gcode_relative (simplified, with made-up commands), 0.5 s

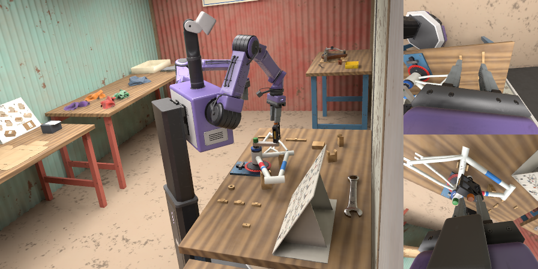R 412 -38 291, -12 -1 -99, 3 -100 0, 27. L 470 418 281, 0 0 -100, 86 51 0, 40. Base. Camera -494 -1598 933, 29 89 -35, 92 -36 -13

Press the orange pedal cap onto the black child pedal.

T1 G91 G1 X-0.1 Y-0.2 Z1.1 A0.3 B-4.4 C0.1 S0.0
